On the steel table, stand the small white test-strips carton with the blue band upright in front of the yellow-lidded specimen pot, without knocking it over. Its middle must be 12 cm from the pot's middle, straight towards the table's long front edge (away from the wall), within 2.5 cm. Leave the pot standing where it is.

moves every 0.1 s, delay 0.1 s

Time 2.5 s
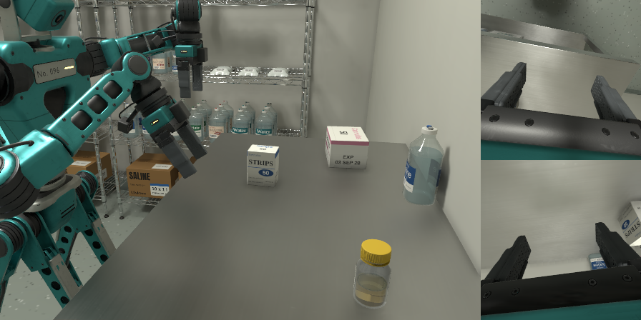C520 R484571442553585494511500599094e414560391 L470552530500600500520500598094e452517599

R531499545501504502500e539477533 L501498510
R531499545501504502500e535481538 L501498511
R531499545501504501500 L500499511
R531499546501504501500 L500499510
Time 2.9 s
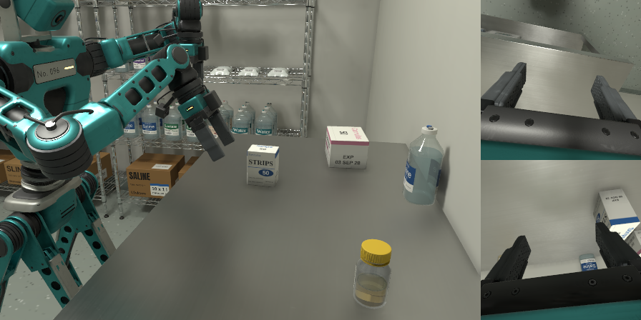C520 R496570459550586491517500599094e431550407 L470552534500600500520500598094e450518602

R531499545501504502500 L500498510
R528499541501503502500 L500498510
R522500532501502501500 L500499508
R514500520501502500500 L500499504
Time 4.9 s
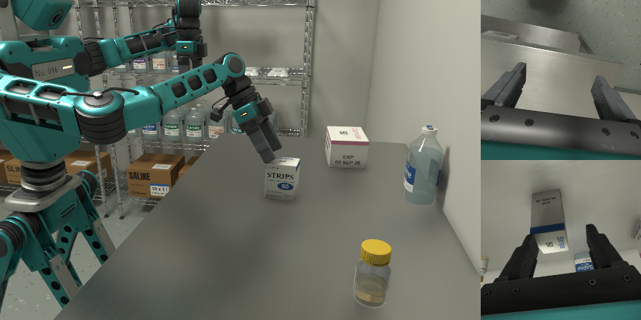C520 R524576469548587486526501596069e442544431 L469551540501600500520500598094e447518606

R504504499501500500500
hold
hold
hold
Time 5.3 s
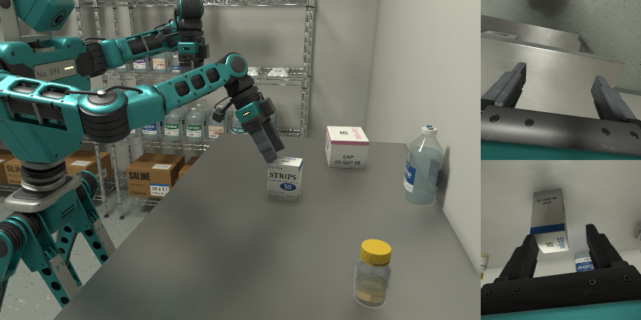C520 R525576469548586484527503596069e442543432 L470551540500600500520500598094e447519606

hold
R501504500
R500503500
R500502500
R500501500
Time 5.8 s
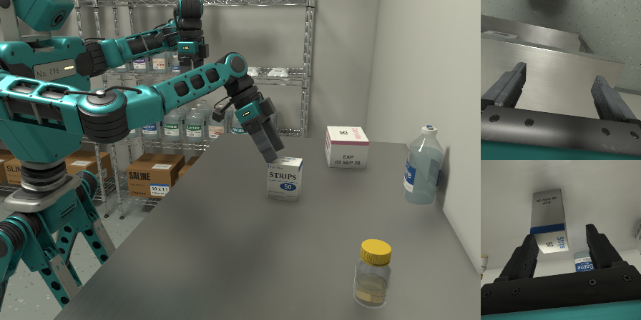C520 R525576469548586485526502596069e442543432 L470551540500600500520500598094e447519606

R500496500
R500490499
R500489495502501501500
R499493491503502502500
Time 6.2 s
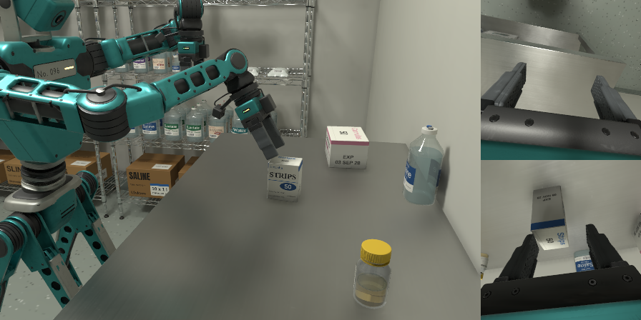C520 R525573468548587486527501596069e442542432 L470551540500600500520500598094e447519606

R500498490503502501500
R500500492
L500500500
R500500499
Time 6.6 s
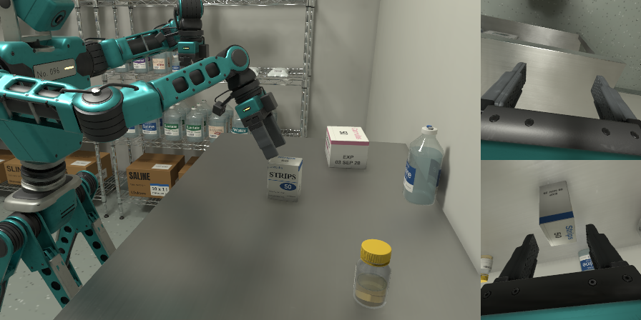C520 R525572464546588488529498596069e442542429 L470551540500600500520500598094e447519606

hold
hold
R506512498
R513525495499500500500
R516530494
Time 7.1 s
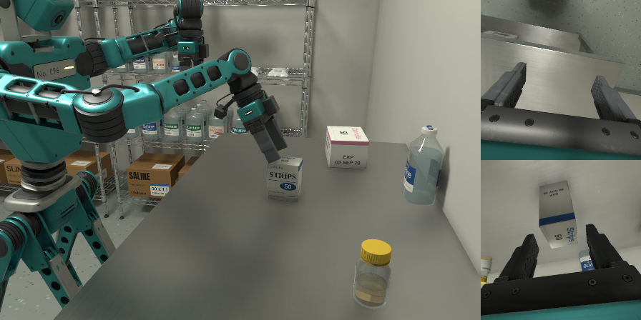C520 R526574464546588488529499596069e442542429 L470551540500600500520500598094e447519606

R515528495499499500500
R512524496
R509518497
R505509498
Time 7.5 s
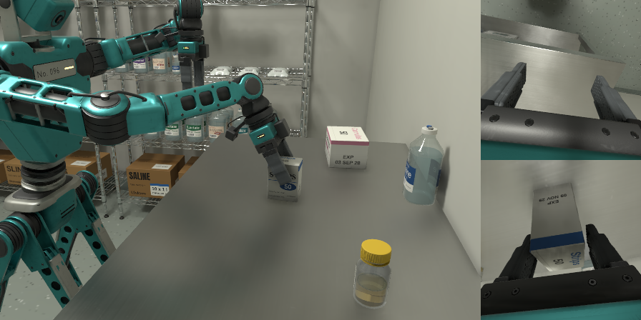C520 R533587462546588487528500596069e443545435 L470551540500600500520500598094e447519606

hold
R500500500
hold
R500500499500500500497
R500500500
hold
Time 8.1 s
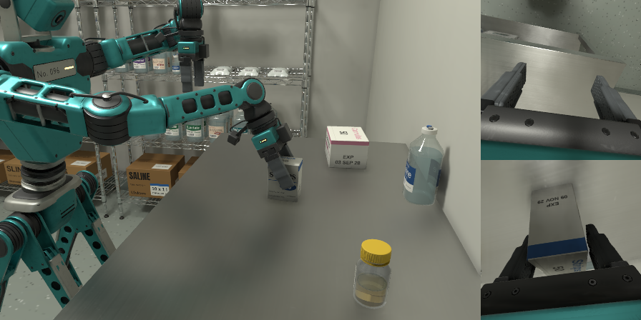C520 R534589461546588487528500596069e443546436 L470551540500600500520500598094e447519606

hold
hold
hold
hold
R500500500500500500497
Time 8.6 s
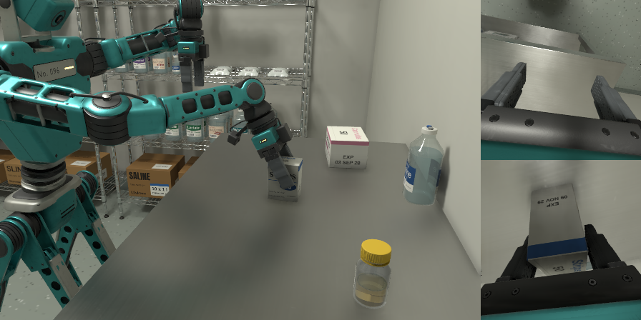C520 R534589461546588487528500596066e443546436 L470551540500600500520500598094e447519606

hold
R500500500500500500497
hold
R500500500500500500497
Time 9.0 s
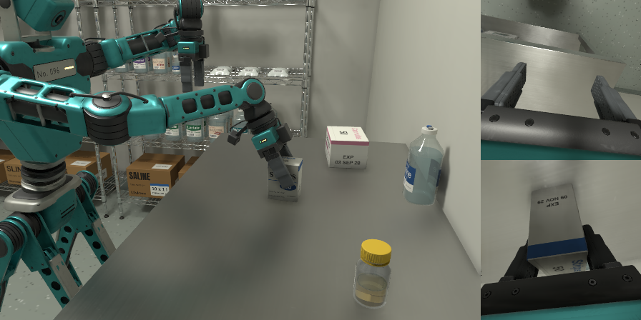C520 R534589461546588487528500596060e443546436 L470551540500600500520500598094e447519606

hold
R500500500500500500497
hold
R500500500500500500497
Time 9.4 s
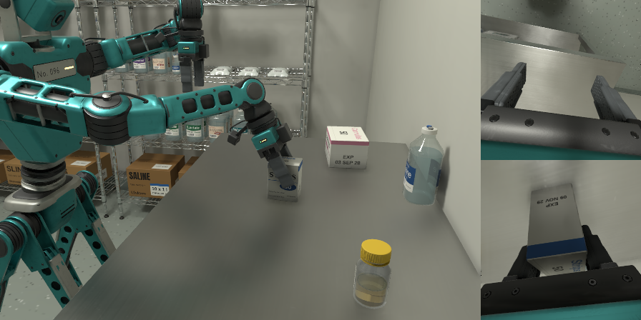C520 R534589461546588487528500596055e443546436 L470551540500600500520500598094e447519606

hold
hold
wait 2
R500489498
R500478493
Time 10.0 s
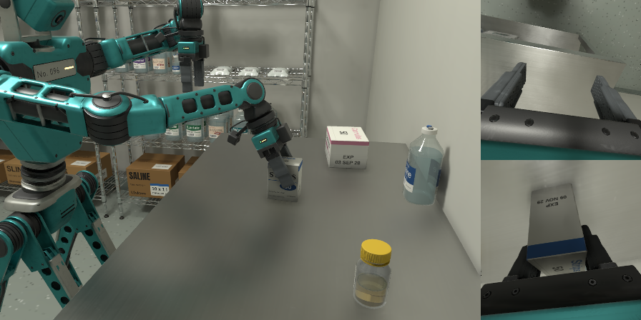C520 R534588461546588487528500596054e443546436 L470551540500600500520500598094e447519606

R498471479
R496473465e496494475
R496482454
R495494450
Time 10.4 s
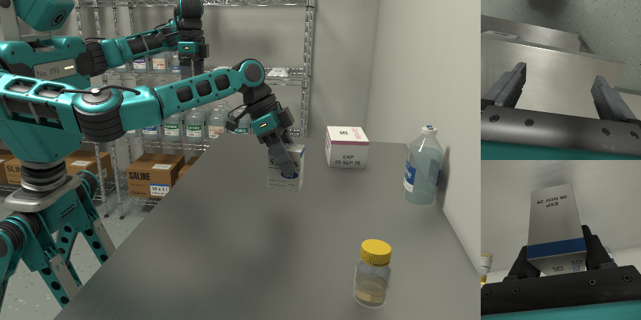C520 R533577450546588487528500596054e442542429 L470551540500600500520500598094e447518606

R494499448
R494499447
R495500447
R495500448
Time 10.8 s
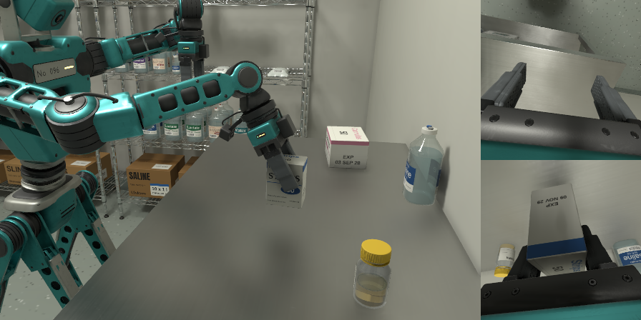C520 R531576427546588487528500596054e437542414 L470551540500600500520500598094e446518606

R495500447
R495500447
R495499448
R494500449e493499489
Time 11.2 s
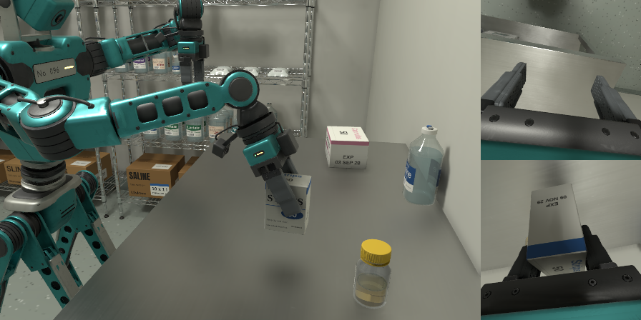C520 R529576403546588487528500596054e432541405 L470551540500600500520500598094e446518606

R494507450
R495516453
R497520469
R499519487
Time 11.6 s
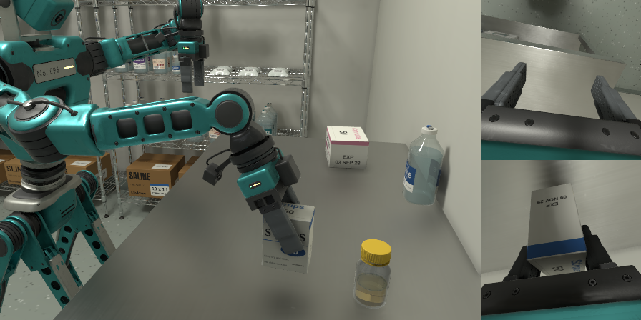C520 R527579384546588487528500596054e430541401 L470551540500600500520500598094e446518606

R500512497
R500504500
R500500500
hold
hold
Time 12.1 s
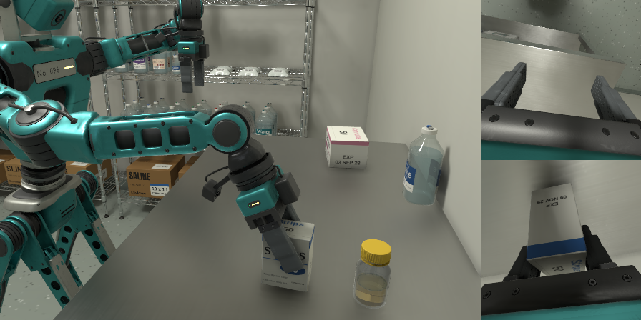C520 R527585381546588487528500596054e430543401 L470551540500600500520500598094e447518606

hold
hold
R500505501
R500509501
R500509500
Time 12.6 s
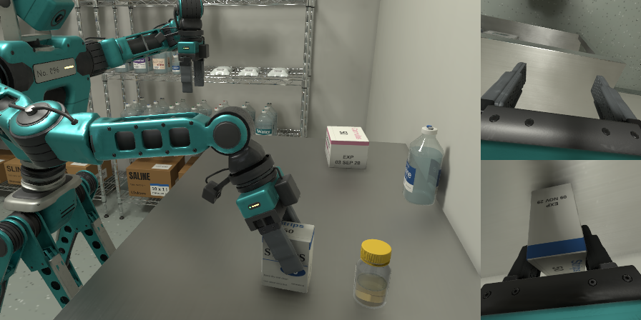C520 R527586381546588487528500596054e430543402 L470551540500600500520500598094e447518606

R500506500
hold
R500501500
hold
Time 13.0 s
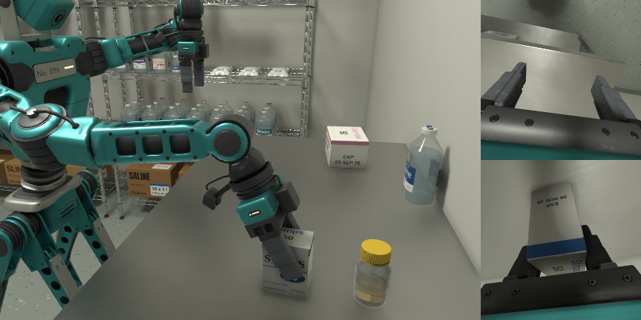C520 R527589381546588487528500596054e430544402 L470551540500600500520500598094e447518606

hold
R500500500500500500540
hold
hold
hold
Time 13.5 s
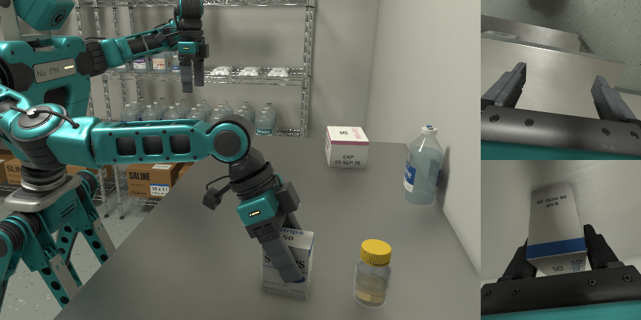C520 R527589381546588487528500596068e430544402 L470551540500600500520500598094e447518606

hold
hold
hold
hold
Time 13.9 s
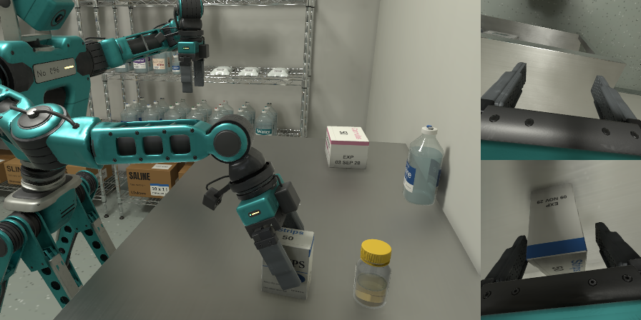C520 R527589381546588487528500596094e430544402 L470551540500600500520500598094e447518606

R499498500
R496488501
R494477502
R491468504
R489463505
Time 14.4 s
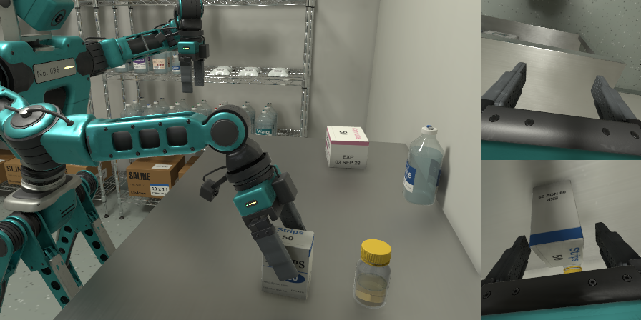C520 R526583381546588487528500596094e428543399 L470551540500600500520500598094e447518606

R488461506
R487463507
R488467508
R490474507
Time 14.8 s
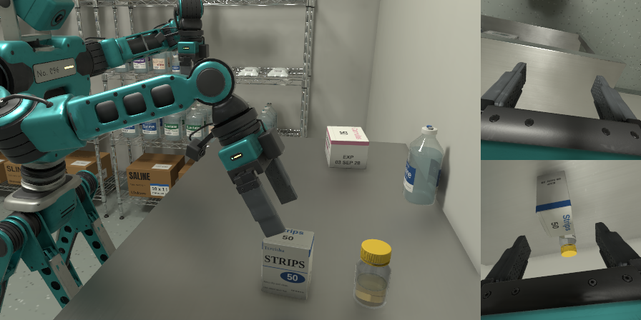C520 R520567384546588486528500596094e424538394 L470551540500600500520500598094e447518606

R494486504
hold
R500500500
hold
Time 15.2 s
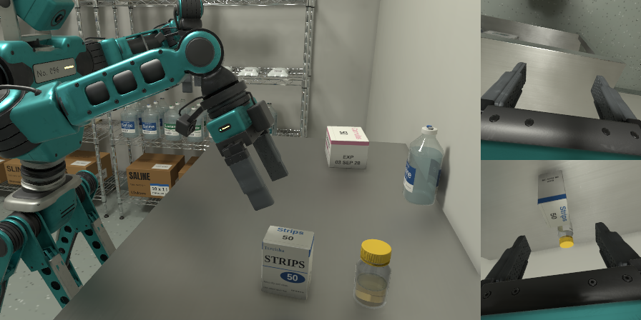C520 R517560386546588487528500596094e422536392 L470551540500600500520500598094e447518606

hold
hold
hold
hold
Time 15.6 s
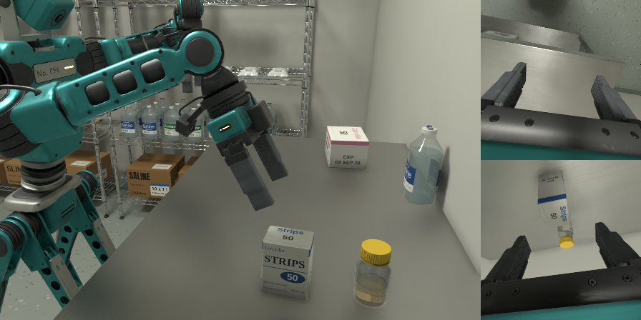C520 R517560386546588487528500596094e422536392 L470551540500600500520500598094e447518606

hold
hold
hold
hold
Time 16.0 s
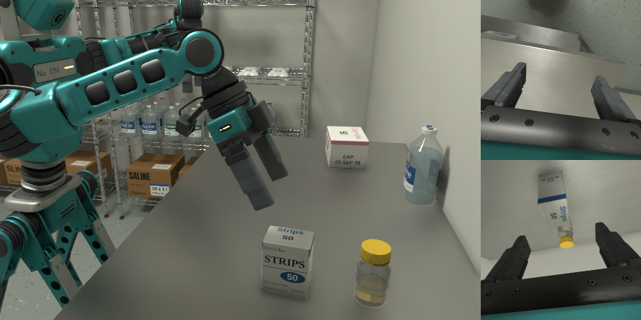C520 R517560386546588487528500596094e422536392 L470551540500600500520500598094e447518606

done
